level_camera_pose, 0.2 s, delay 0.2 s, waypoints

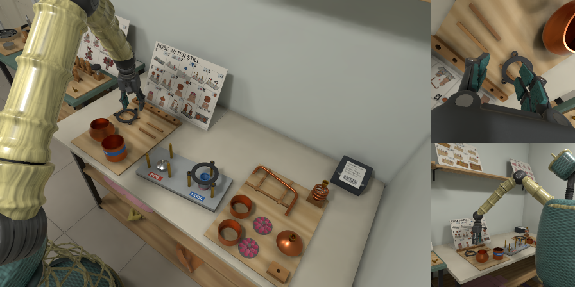R -332 797 989, 0 100 -1, -100 0 7, 61. Base. Camera 913, 4 72 69, 100 -5 0
R417699497500600499400500507061 B500500500

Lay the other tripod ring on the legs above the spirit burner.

R409705505499600500400499508061 B500500501
